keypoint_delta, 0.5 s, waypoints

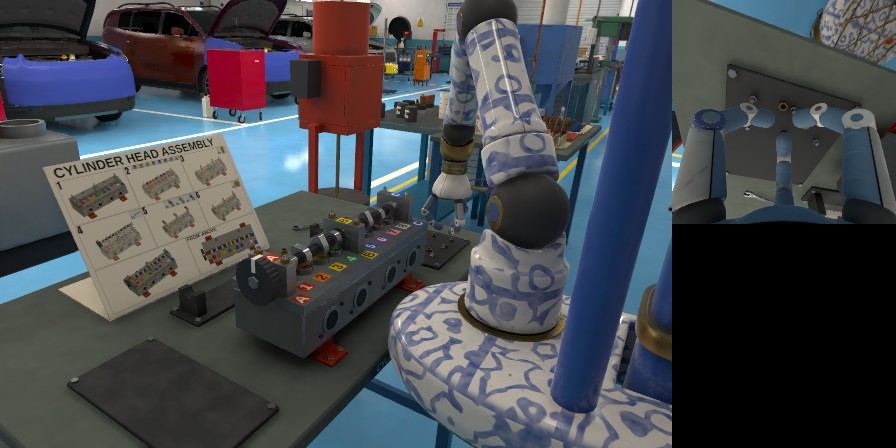R 285 453 1123, 1 100 0, -74 0 -67, 24, tips 0 -20 133, 17 10 132, -17 10 132. Base. Camera 507, 1 37 93, 100 -2 0

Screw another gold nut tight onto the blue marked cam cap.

R499515500503501503497500497t500500500i500500500m500500500 B500500500
